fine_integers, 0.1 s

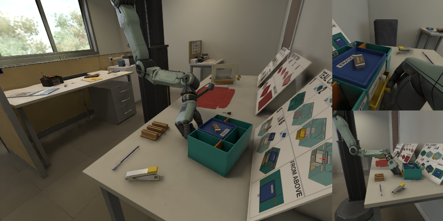R 344 573 788, 9 49 -87, 98 -20 -1, 1, tips 22 40 128, 24 68 130, 8 53 77, -13 50 69. Base. Camera 820 756 1154, -75 -52 -41, -55 84 -7
34383,57292,78831,-21315,-17402,-5617,92,2224,4029,12810,2447,6809,13041,819,5253,7706,-1328,4976,6867,0,0,0

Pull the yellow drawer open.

34085,55328,78829,-21310,-17406,-5633,40,2250,4415,12664,2518,6270,12818,819,5444,7521,-1328,5174,6788,-1,-2,0
